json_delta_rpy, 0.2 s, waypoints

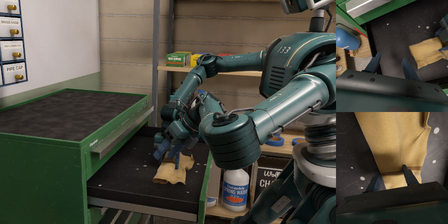R 463 -73 773, 0 0 -100, -100 2 0, 55. L 440 133 905, 59 -3 -81, -47 -83 -31, 58. Base. Camera 289 932 1265, 17 -95 -26, -98 -19 3

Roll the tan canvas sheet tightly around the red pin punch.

{"right": {"position": {"x": -2.5, "y": -0.5, "z": -3.1}, "rotation": {"roll": 0.0, "pitch": 0.1, "yaw": 0.0}, "grip": 0.42}, "left": {"position": {"x": 0.2, "y": -0.1, "z": 0.0}}, "base": {"forward": 0.2, "left": 0.0, "turn_left": 0.0}}
